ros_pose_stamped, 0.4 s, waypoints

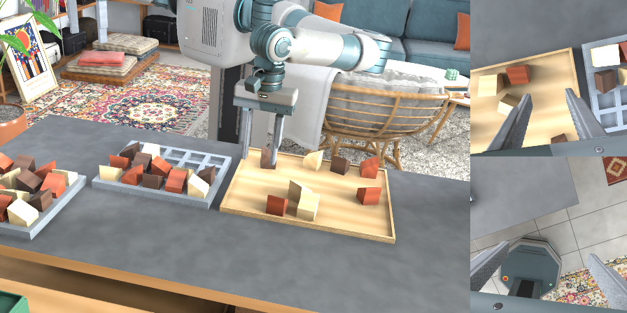R 514 -93 257, 0 0 -100, 0 -100 0, 128. L 544 578 124, 0 -1 -100, 39 -92 1, 55. Base. Camera 1329 1114 620, -70 -54 -47, -64 77 7
right_pose: {position: {x: 0.5138, y: -0.0929, z: 0.2569}, orientation: {x: 1.000, y: 0.000, z: -0.001, w: 0.001}}
right_gripper: {position: 0.1280}
left_pose: {position: {x: 0.5435, y: 0.5778, z: 0.1243}, orientation: {x: 0.980, y: 0.199, z: 0.000, w: 0.003}}
left_gripper: {position: 0.0548}
base: {forward: 0.0000, left: 0.0000, turn_left: 0.000}

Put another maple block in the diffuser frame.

right_pose: {position: {x: 0.5138, y: -0.0928, z: 0.2570}, orientation: {x: 1.000, y: 0.000, z: -0.001, w: 0.001}}
left_pose: {position: {x: 0.5164, y: 0.6955, z: 0.0959}, orientation: {x: 0.983, y: 0.182, z: 0.003, w: -0.001}}
base: {forward: 0.0000, left: -0.0002, turn_left: 0.000}
